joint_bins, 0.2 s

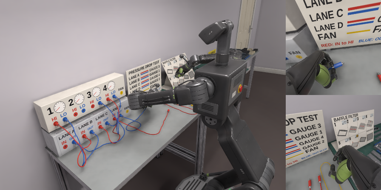R joints 85 79 -87 125 50 -62 114, 491 -305 188, 35 47 -81, 71 -69 -9, 4, tips 17 33 107, 18 61 108, 6 43 74, -10 40 66, -22 39 59. L joints 75 22 -101 94 28 -58 121, 552 -12 29, 13 -43 -89, -96 -29 0, 0, tips 18 -38 105, 19 -56 107, 6 -44 64, -10 -41 57, -21 -41 52. Torso joints 425. Base. Camera -333 972 738, 62 -66 -42, -74 -66 -6

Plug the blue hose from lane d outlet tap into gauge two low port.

128 128 128 128 128 128 128 12 128 128 128 128 128 128 128 128 128 128 128 128 128 128 128 130 134 131 146 127 109 136 0 128 128 128 128 128 128 128 127 127 128 128 128 128 128 128 128 128 128 128
